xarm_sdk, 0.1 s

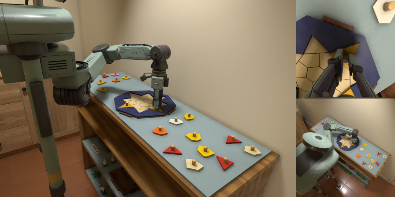R 590 -66 47, 0 0 -100, -72 -69 0, 11. Base. Camera 71 -745 457, 52 75 -41, 84 -55 5
arm.set_servo_cartesian([589.7, -65.7, 47.5, 179.9, -0.1, -46.0])
arm.set_gripper_position(75)
base.move(0.0, 0.0, 0.0)

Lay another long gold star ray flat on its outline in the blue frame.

arm.set_servo_cartesian([589.8, -68.9, 44.6, 179.8, -0.1, -46.0])
arm.set_gripper_position(0)
